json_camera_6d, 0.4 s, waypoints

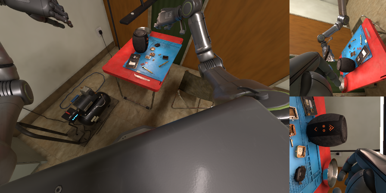R 129 -493 698, 5 -25 97, -99 -11 2, 7, tips 20 38 128, 21 74 130, 7 51 88, -12 48 78, -25 46 71. L -370 -333 448, 10 -16 98, -99 4 11, 11, tips 18 -35 148, 18 -77 150, 7 -52 88, -12 -48 78, -26 -46 71. Camera 474, 0 -52 -85
{"right": {"position": [0.129, -0.493, 0.698], "rotation": [-0.098, 0.963, 0.252, -0.994, -0.106, 0.021], "gripper": 0.007, "thumb": [0.020, 0.038, 0.128], "index": [0.021, 0.074, 0.130], "middle": [0.007, 0.051, 0.088], "ring": [-0.012, 0.048, 0.078], "little": [-0.025, 0.046, 0.071]}, "left": {"position": [-0.370, -0.333, 0.448], "rotation": [0.053, 0.986, 0.159, -0.994, 0.036, 0.108], "gripper": 0.011, "thumb": [0.018, -0.035, 0.148], "index": [0.018, -0.077, 0.150], "middle": [0.007, -0.052, 0.088], "ring": [-0.012, -0.048, 0.078], "little": [-0.026, -0.046, 0.071]}}

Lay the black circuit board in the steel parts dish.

{"right": {"position": [0.146, -0.489, 0.651], "rotation": [-0.216, 0.962, -0.167, -0.975, -0.206, 0.080], "gripper": 0.008, "thumb": [0.020, 0.038, 0.128], "index": [0.021, 0.073, 0.130], "middle": [0.007, 0.052, 0.088], "ring": [-0.012, 0.047, 0.078], "little": [-0.025, 0.046, 0.070]}, "left": {"position": [-0.370, -0.333, 0.448], "rotation": [0.053, 0.986, 0.159, -0.993, 0.036, 0.110], "gripper": 0.011, "thumb": [0.018, -0.035, 0.148], "index": [0.018, -0.077, 0.150], "middle": [0.007, -0.052, 0.088], "ring": [-0.012, -0.049, 0.078], "little": [-0.025, -0.047, 0.070]}}
